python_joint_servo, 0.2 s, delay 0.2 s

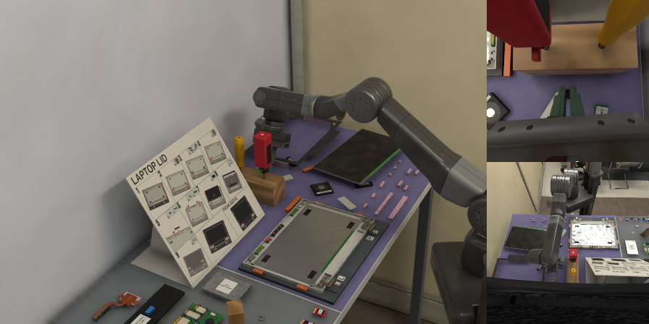R joints -53 67 27 25 90 -102, 460 595 60, -38 19 -91, 44 90 0, 6. Torso joints 428. Base. Camera -1283 527 1142, 85 7 -52, 4 -100 -7
arm.servo_j([-0.931, 1.173, 0.480, 0.432, 1.567, -1.772])
arm.gripper.move(0.006)
torso.move(0.428)
base.move(0.000, 0.000, 0.000)

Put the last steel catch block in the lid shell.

arm.servo_j([-0.924, 0.924, 0.977, 0.446, 1.341, -1.858])
arm.gripper.move(0.007)
